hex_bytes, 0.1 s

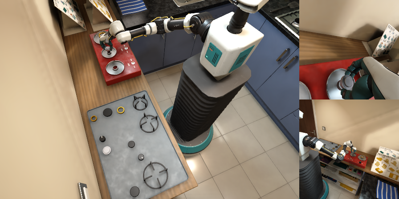R -301 935 939, 0 100 0, -91 0 41, 32, tips 15 23 124, 24 69 125, 7 70 125, -10 43 56, -22 42 51. Base. Camera 1975, 0 87 49, 100 0 0

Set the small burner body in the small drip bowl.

7E081283180380282ED2D800800800800800800800800800800800800800800800800800800
